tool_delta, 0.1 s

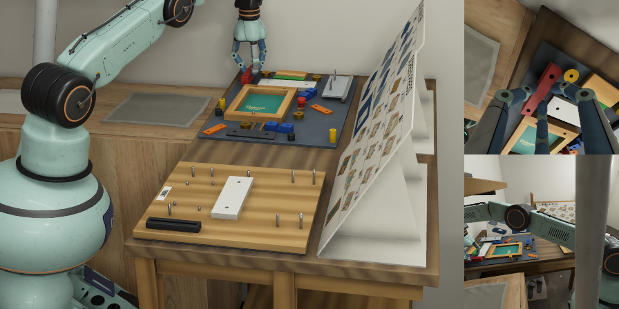R 31 720 2116, 0 100 0, 96 0 -28, 28, tips 0 -18 149, 20 13 147, -20 13 147. Base. Camera 766, -1 42 91, 100 3 0

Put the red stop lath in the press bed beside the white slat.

R500500487500500500485t500514494i498492498m502492498
